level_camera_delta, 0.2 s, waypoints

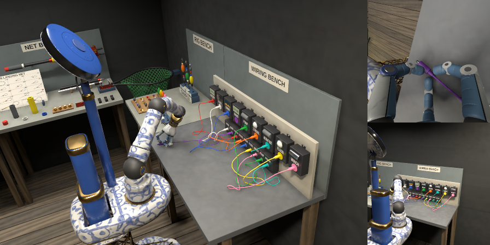R -247 1104 1720, -52 85 -9, 83 53 14, 19, tips 0 -18 132, 16 9 132, -15 8 132. Base. Camera 1930, -5 49 87, 99 10 0

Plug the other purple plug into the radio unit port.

R499502500500500500495t500500500i496498501m503498501 B500500500
